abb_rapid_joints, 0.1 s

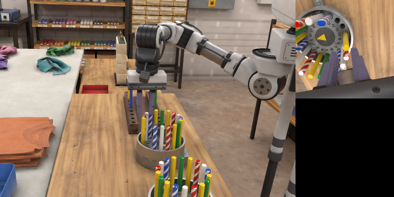R joints 25 109 -77 107 -69 96 -24, 623 241 166, 1 -1 -100, 94 34 0, 22. Torso joints 576. Base. Camera 463 1104 555, 16 -91 -37, -98 -19 4
MoveAbsJ [24.8,108.6,-77.2,107.2,-68.8,96.5,-24.1], vmax, fine, tool0;
g_MoveTo 22.5;
Set_torso [575.8];
Set_base [0.0,0.0,0.0];

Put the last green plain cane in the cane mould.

MoveAbsJ [30.3,108.7,-73.8,109.0,-67.4,98.7,-28.8], vmax, fine, tool0;
Set_base [0.1,-0.1,0.0];
